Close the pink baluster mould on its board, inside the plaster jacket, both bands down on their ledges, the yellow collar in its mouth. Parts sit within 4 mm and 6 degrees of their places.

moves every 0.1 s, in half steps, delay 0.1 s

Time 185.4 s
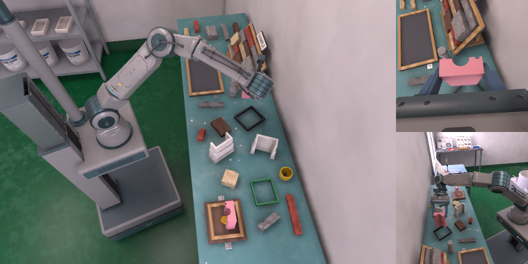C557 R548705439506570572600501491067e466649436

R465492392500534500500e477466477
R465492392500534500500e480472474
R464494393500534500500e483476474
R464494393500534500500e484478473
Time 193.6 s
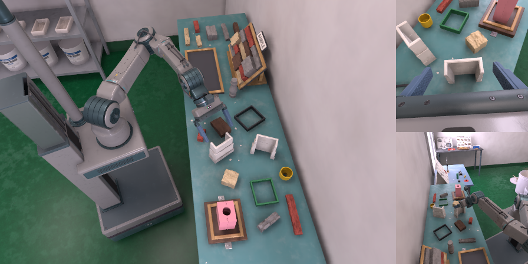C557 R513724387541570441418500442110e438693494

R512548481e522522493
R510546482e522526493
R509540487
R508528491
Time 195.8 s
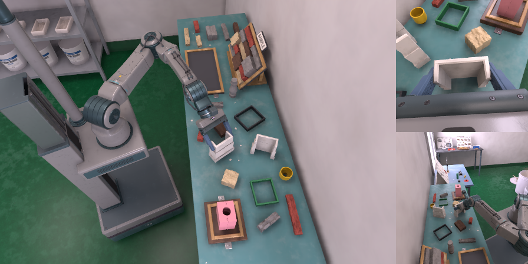C557 R516733382541570442419499442086e444697491

R504422456499482499500e526432467
R507426437499474499500e539414447
R511438421500468500500e549406429
R510450416499466499500e553412416
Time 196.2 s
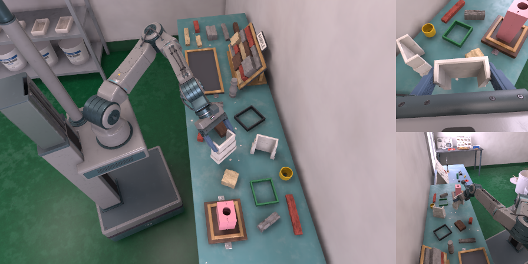C557 R517717372550570449429500430086e449682484

R510458416499464499500e552418405
R510458416499464499500e550424395
R509458417500464500500e544430387
R509460417500464500500e536436380
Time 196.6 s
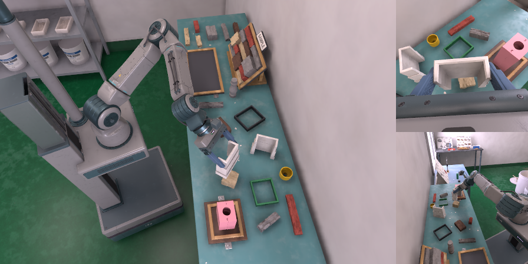C557 R520709354562570464449500414086e461664464

R509460417499464499500e529442376
R508458419499464499500e523450374
R506458417500464500500e517460371
R506460417500464500500e512472369
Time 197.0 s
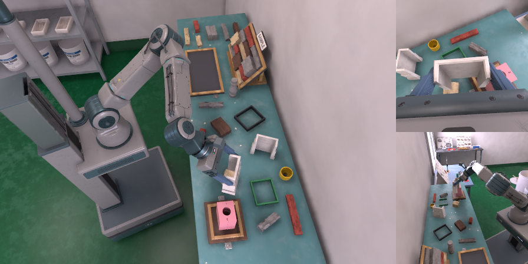C557 R522700337569570482475501403086e468652438

R506462420499464499500e508482371
R505468425499466499500e505494376
R503492433500472500500e507506392
R502518446500478500500e509518414
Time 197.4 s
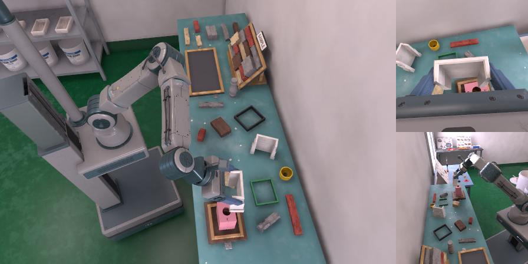C557 R524693320571570501501501400086e470648410

R502532470500486500500e511520448
R501536487
R500528497499498499500
R499518499
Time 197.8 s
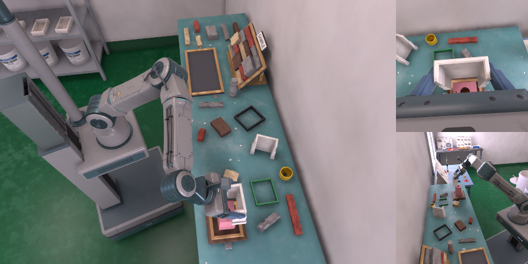C557 R524700314571570507509501400086e472651397

R499506499
hold
hold
R499500501
R499504501
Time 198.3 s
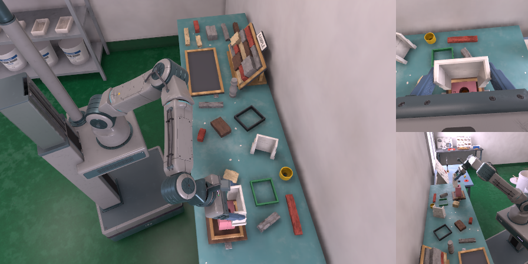C557 R524702314571570507510500400086e472652397

R500508503
R500510503503500500500
R499510501
R497510500
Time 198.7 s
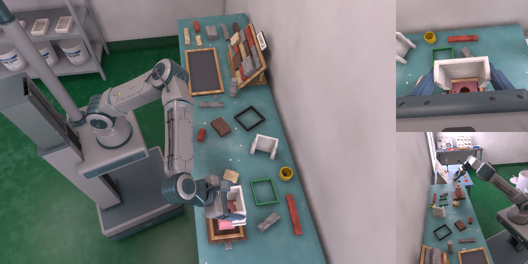C557 R524704314571570508510501400086e473653397

R497510500
R499510501
R497508500
R497504500
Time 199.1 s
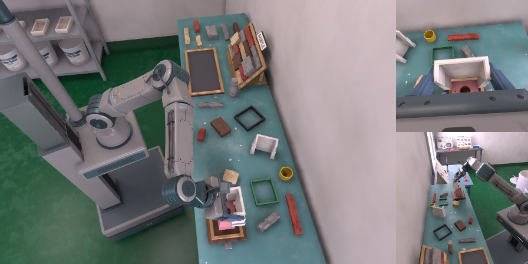C557 R524706314571570508510502400086e473653397

hold
hold
R500510500e507510501
R499524501
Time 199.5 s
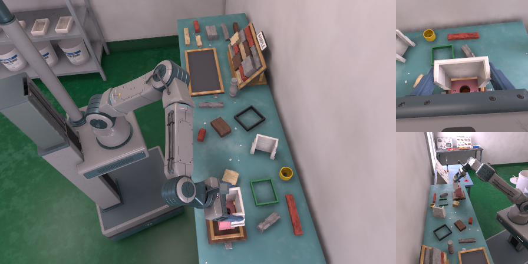C557 R524707314571570508510502400086e473653397

R497542500
R494550500
R493554499e514524493
R494554500e517528493
